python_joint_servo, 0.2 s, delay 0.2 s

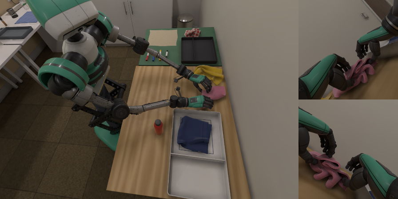R joints 45 1 -42 46 -78 -23 111, 735 -32 44, 72 10 -69, 69 3 72, 30, tips 15 25 124, 21 69 125, 4 70 125, -12 68 121, -27 70 109. L joints 58 16 -67 35 13 25 42, 727 67 47, 59 -44 -67, -55 39 -74, 30, tips 15 -25 124, 21 -70 125, 4 -70 125, -13 -68 122, -27 -70 109. Torso joints 251. Base. Camera 532 -582 876, -17 55 -82, 98 15 -10
right.servo_j([0.787, 0.023, -0.736, 0.797, -1.355, -0.405, 1.931])
right.gripper.move(0.030)
right.move_thumb(0.015, 0.025, 0.124)
right.move_index(0.021, 0.069, 0.125)
right.move_middle(0.004, 0.070, 0.125)
right.move_ring(-0.012, 0.068, 0.121)
right.move_little(-0.027, 0.070, 0.109)
left.servo_j([1.012, 0.272, -1.161, 0.611, 0.233, 0.442, 0.728])
left.gripper.move(0.030)
left.move_thumb(0.015, -0.025, 0.124)
left.move_index(0.021, -0.070, 0.125)
left.move_middle(0.004, -0.070, 0.125)
left.move_ring(-0.013, -0.068, 0.122)
left.move_little(-0.027, -0.070, 0.109)
torso.move(0.251)
base.move(0.000, 0.000, 0.000)

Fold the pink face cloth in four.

right.gripper.move(0.027)
right.move_thumb(0.015, 0.027, 0.124)
right.move_index(0.021, 0.068, 0.125)
right.move_middle(0.004, 0.068, 0.125)
right.move_ring(-0.012, 0.069, 0.121)
left.servo_j([1.013, 0.273, -1.161, 0.612, 0.233, 0.441, 0.729])
left.gripper.move(0.013)
left.move_thumb(0.016, -0.037, 0.122)
left.move_index(0.021, -0.062, 0.124)
left.move_middle(0.004, -0.065, 0.124)
left.move_ring(-0.013, -0.063, 0.122)
left.move_little(-0.027, -0.065, 0.109)
